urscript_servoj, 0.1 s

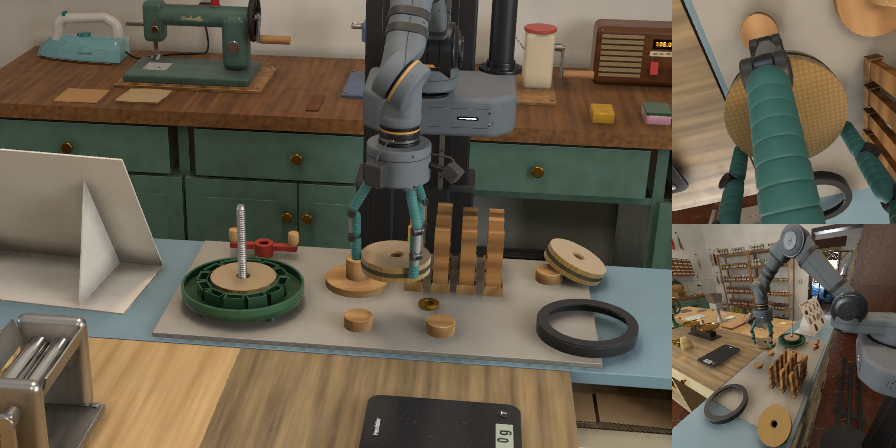R joints -11 16 38 100 -12 48 43, 603 1 130, 1 0 -100, -87 -50 -1, 111. Torso joints 855. Camera 2239 97 894, -91 -11 -40, -12 99 1
servoj([-0.1996, 0.2786, 0.6718, 1.7382, -0.2157, 0.8454, 0.7463])
rq_move(33)
set_torso([0.855])

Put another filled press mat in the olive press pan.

servoj([-0.1245, 0.2928, 0.6044, 1.7442, -0.2422, 0.9250, 0.6386])
rq_move(58)
